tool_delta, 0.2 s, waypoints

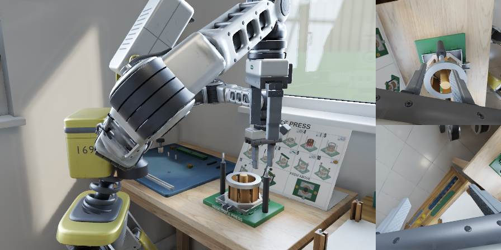R 138 131 568, 0 100 0, -3 0 100, 110. L 240 354 966, 0 100 0, -94 0 -34, 44. Base. Camera 535, 0 22 98, 100 2 0

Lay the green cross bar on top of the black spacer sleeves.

R500500500 L455500501500500497500 B500500500
